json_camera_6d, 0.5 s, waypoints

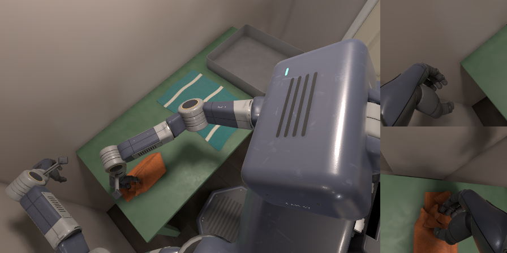R -237 230 866, 49 33 81, -85 40 35, 34, tips 15 22 124, 21 72 125, 4 72 125, -12 72 122, -27 74 109. L -503 185 821, 8 48 87, 65 64 -41, 39, tips 15 -20 125, 21 -74 125, 4 -73 125, -13 -74 121, -28 -76 109. Base. Camera 1707, -8 -48 -87
{"right": {"position": [-0.237, 0.230, 0.866], "rotation": [0.212, 0.854, -0.476, -0.848, 0.403, 0.345], "gripper": 0.034, "thumb": [0.015, 0.022, 0.124], "index": [0.021, 0.072, 0.125], "middle": [0.004, 0.072, 0.125], "ring": [-0.012, 0.072, 0.122], "little": [-0.027, 0.074, 0.109]}, "left": {"position": [-0.503, 0.185, 0.821], "rotation": [0.754, -0.602, 0.262, 0.652, 0.636, -0.413], "gripper": 0.039, "thumb": [0.015, -0.020, 0.125], "index": [0.021, -0.074, 0.125], "middle": [0.004, -0.073, 0.125], "ring": [-0.013, -0.074, 0.121], "little": [-0.028, -0.076, 0.109]}, "base": [0.000, 0.000, 0.000]}

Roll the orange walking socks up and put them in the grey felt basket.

{"right": {"position": [-0.230, 0.204, 0.838], "rotation": [0.282, 0.817, -0.503, -0.922, 0.376, 0.095], "gripper": 0.046, "thumb": [0.015, 0.015, 0.124], "index": [0.021, 0.079, 0.125], "middle": [0.004, 0.079, 0.125], "ring": [-0.012, 0.079, 0.122], "little": [-0.027, 0.081, 0.109]}, "left": {"position": [-0.503, 0.185, 0.821], "rotation": [0.754, -0.602, 0.263, 0.652, 0.636, -0.413], "gripper": 0.038, "thumb": [0.015, -0.020, 0.125], "index": [0.021, -0.073, 0.125], "middle": [0.004, -0.073, 0.125], "ring": [-0.013, -0.074, 0.121], "little": [-0.028, -0.076, 0.109]}, "base": [0.000, 0.000, 0.000]}
